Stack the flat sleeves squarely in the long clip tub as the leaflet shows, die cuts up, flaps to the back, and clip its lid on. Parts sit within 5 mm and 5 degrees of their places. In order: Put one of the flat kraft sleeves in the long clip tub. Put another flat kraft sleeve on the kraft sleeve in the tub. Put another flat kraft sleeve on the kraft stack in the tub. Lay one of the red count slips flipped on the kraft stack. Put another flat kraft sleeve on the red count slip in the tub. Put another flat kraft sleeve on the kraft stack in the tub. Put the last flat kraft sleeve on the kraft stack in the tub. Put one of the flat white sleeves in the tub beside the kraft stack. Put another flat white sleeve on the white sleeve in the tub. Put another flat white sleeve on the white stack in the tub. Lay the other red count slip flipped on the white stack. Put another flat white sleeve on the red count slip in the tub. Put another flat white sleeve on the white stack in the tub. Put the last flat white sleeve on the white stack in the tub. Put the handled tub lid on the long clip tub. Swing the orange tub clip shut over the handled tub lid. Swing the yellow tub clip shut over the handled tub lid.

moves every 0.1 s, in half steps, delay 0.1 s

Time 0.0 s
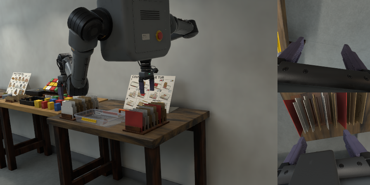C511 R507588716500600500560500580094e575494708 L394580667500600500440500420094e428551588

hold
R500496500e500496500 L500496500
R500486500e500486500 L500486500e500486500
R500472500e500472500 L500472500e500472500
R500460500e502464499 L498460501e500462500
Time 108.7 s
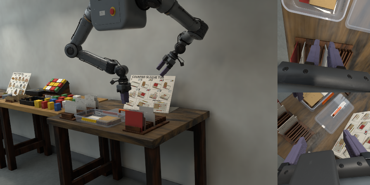C511 R530564765434574512482468593094e584496685 L472608737503600504561495579022e389518750

L612500452492500507500
L604500458491500505500
L576500470493498505500
L548500480
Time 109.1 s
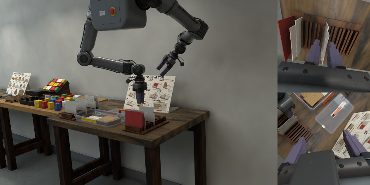C511 R530564765434574512482468593094e584496685 L497608727497600497561504579022e411531736

L523500492498500501500
hold
hold
hold
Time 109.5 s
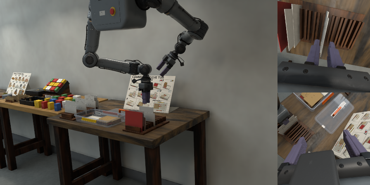C511 R530564765434574513482468593094e584496685 L504608724496600495560507580022e418532733

hold
hold
L499518498
L499538498
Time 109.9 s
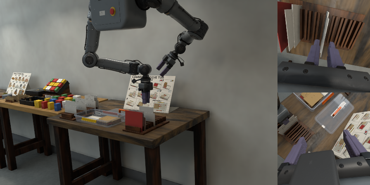C511 R530564765434574513482468593094e584496685 L504608724496600495560506580022e418532733

L499542498
L499534498
L499518498
hold
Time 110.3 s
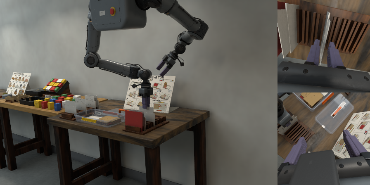C511 R530564765434574513482468593094e584496685 L503617724496600495560507580022e420533735

L498500501
L498500501500500500478
hold
hold
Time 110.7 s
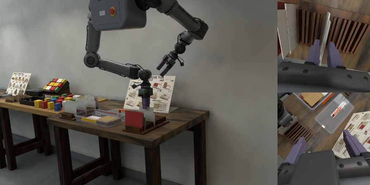C511 R530564765434574513482468593094e584496685 L503617724496600495560506580022e420533735

hold
hold
hold
hold
hold
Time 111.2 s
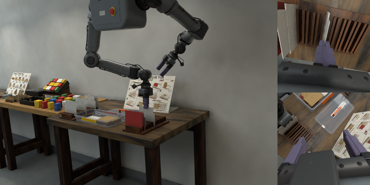C511 R530564765434574513482468593094e584496685 L503617724496600495560506580000e420533735

L500478500
L500452504
L488432515
L470424528
